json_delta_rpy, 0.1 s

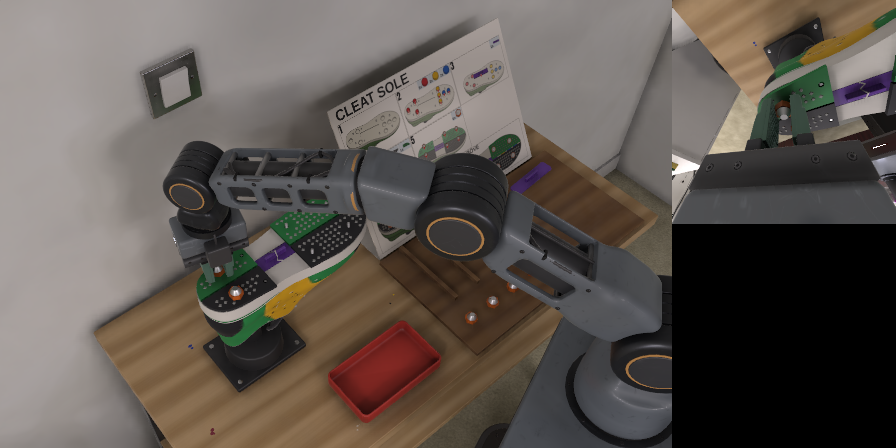R 644 164 232, 0 0 -100, -56 -83 0, 18. Camera 141 633 1118, 34 -54 -77, -85 -52 -1

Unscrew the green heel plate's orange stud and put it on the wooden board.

{"arm": {"position": {"x": -1.1, "y": -0.7, "z": 9.1}, "rotation": {"roll": 0.0, "pitch": 0.0, "yaw": -1.1}, "grip": 0.00}}
